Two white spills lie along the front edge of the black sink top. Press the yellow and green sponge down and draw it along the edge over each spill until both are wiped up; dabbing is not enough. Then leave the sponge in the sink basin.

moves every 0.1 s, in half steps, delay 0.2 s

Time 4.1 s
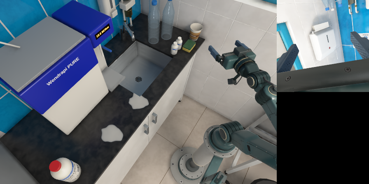C558 R583639396480521596402500480110

hold
R497502505496502509500
R492504517490504526500
R483508535479510551500
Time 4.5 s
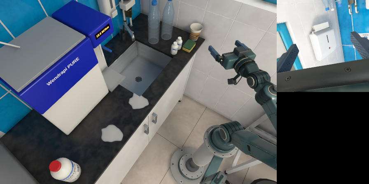C558 R583639396480521596402499480110

R474512555468514572500
R468516574460518587500
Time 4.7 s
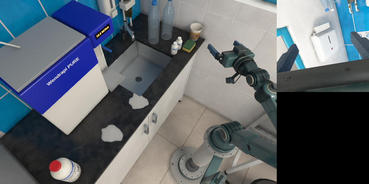C558 R582640399479524595403482484110

R471522588455524592500
R470528598453526592500
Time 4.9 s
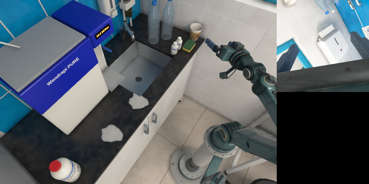C558 R580641404477529593409460490110

R475534605452530589500
R480540608453532585500
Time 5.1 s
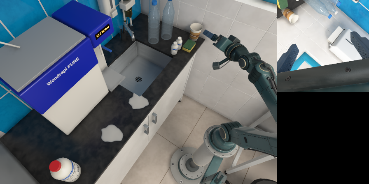C558 R577643413475536590426433506110

R486546610454532577500
R490552609456532572500
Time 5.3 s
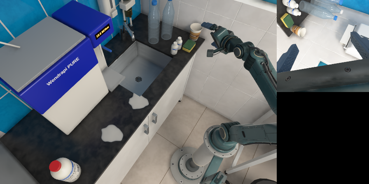C558 R574647424472543586450417525110

R497558606458530564500
R500564603459530560500
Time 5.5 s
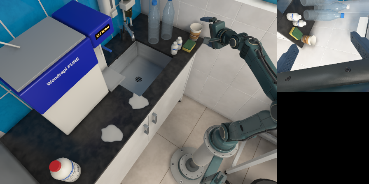C558 R573652435470548582476413543110

R507570600460530556500
R510572595461530550500
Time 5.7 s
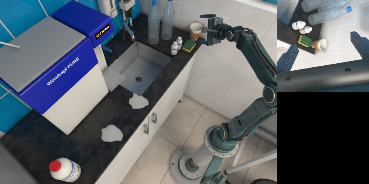C558 R573658445467553578500417556110

R513576592462530546500
R516582588465530543500
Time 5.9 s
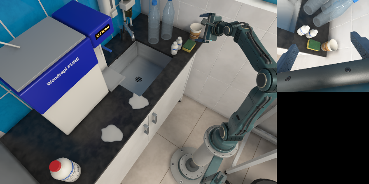C558 R573665455465558574521428566110

R519586583466528539500
R522590579468526538500
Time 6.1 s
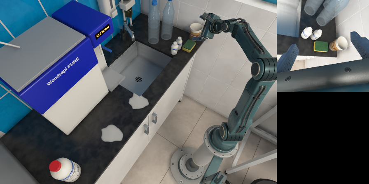C558 R575675466462562569542445572110

R523592574469526536500
R526598570470526532500
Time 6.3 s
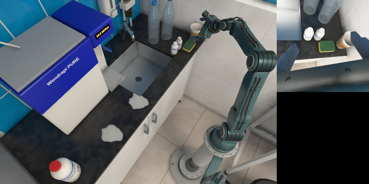C558 R577683474460565565555460574110

R528596564473524528500
R532598561475522527500
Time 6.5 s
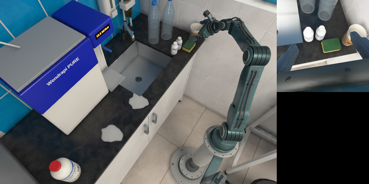C558 R579691479458566562563471572110

R536596556478518523500
R533586549484514517500
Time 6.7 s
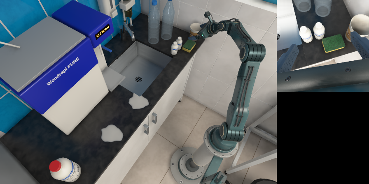C558 R583703487457568559572488568110

R526562537489510510500
R517536523
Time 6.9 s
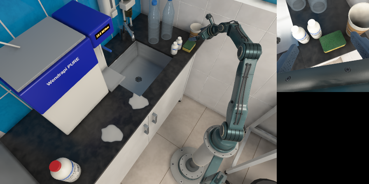C558 R586710491455569557576495565110

R510516511500502502500
hold
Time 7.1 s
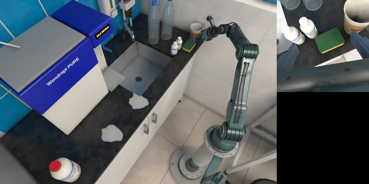C558 R588715495455570556578500563110

hold
hold
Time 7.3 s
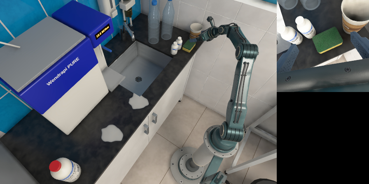C558 R589717496455569556578500563110

R497512505
R492528515
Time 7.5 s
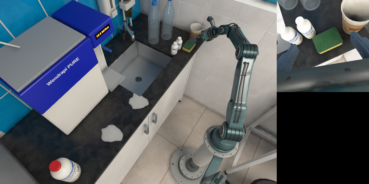C558 R589717495455569556578500563110

R485556527
R481574535
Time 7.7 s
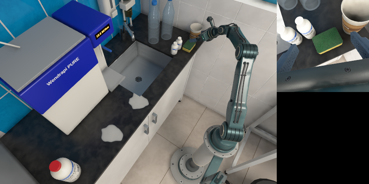C558 R588718496455569556578500563110

R479586534
R481582528
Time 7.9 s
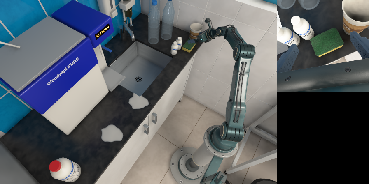C558 R587724499455569556578500563110

R485570519
R489560512500502500500
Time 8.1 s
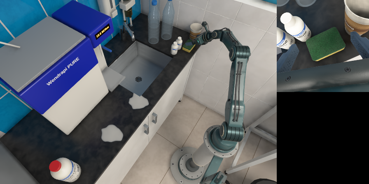C558 R585733502455569556578500563110

R493544504
R495534503
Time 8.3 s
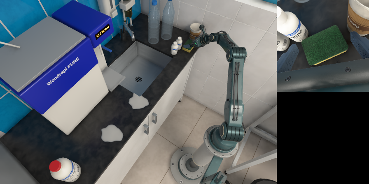C558 R583739504455569556578500563110

R498518501
hold
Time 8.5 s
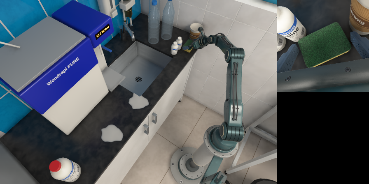C558 R583744505455569556578500562110

hold
hold
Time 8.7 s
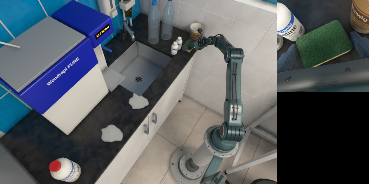C558 R582745505455569556578500562110

R500500500500500500466
hold
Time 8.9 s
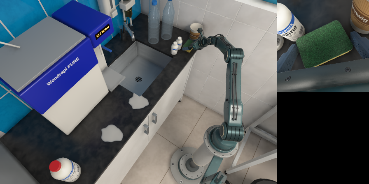C558 R582745505455569556578500562110

hold
hold
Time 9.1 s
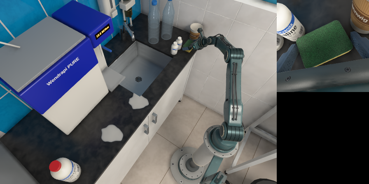C558 R582745505455569556578500562110

hold
hold
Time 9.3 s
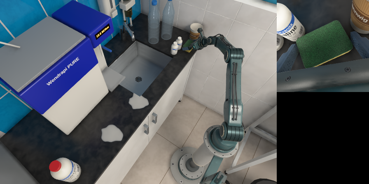C558 R582745505455569556578500562110

hold
hold
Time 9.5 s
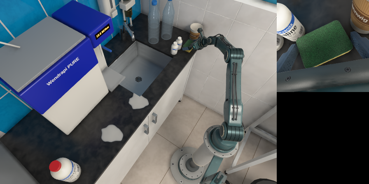C558 R582745505455569556578500562105

hold
hold
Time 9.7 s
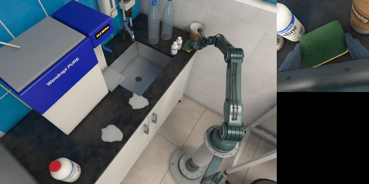C558 R582745505455569556578500562078

R500494500
R499480498
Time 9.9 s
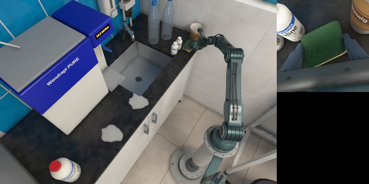C558 R582745505455569556578500562078

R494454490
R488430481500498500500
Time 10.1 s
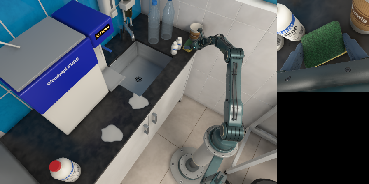C558 R582744505455569556578500562078

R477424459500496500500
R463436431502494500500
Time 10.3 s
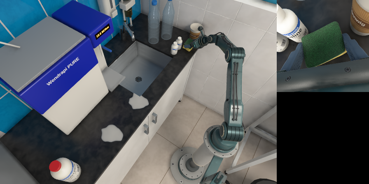C558 R582739504455569556578500562080

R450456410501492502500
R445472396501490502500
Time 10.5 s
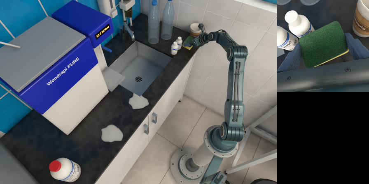C558 R578730497454569556577500564090

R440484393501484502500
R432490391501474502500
